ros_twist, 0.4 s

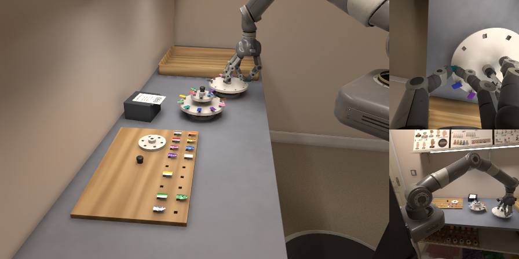R 719 -218 87, -3 -3 -100, 66 75 -5, 3, tips 0 -15 176, 30 100 174, 0 11 178, -30 100 174. Base. Camera -113 880 580, 63 -59 -50, -67 -74 2

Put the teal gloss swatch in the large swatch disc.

twist: {linear: {x: 0.074, y: -0.041, z: 0.000}, angular: {x: 0.00, y: 0.01, z: 1.04}}
gripper: {position: 0.000}
thumb: {thumb_x: 0.000, thumb_y: 0.000, thumb_z: 0.000}
index: {index_x: 0.000, index_y: 0.000, index_z: 0.000}
middle: {middle_x: 0.000, middle_y: 0.000, middle_z: 0.000}
ring: {ring_x: 0.000, ring_y: 0.000, ring_z: 0.000}
cmd_vel: {linear: {x: 0.000, y: 0.000}, angular: {z: 0.000}}
